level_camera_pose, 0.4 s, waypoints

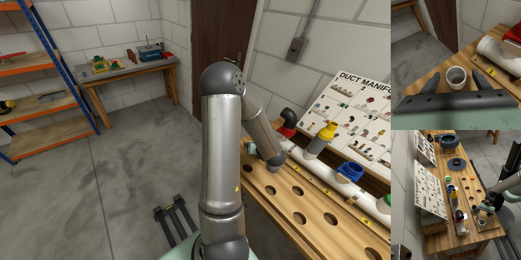R 294 589 524, 6 61 79, 100 0 -7, 78. Base. Camera 646, 0 68 73, 100 0 0
R573647381506561579600500493078 B500500500

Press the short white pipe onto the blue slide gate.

R573654384506561579600500493064
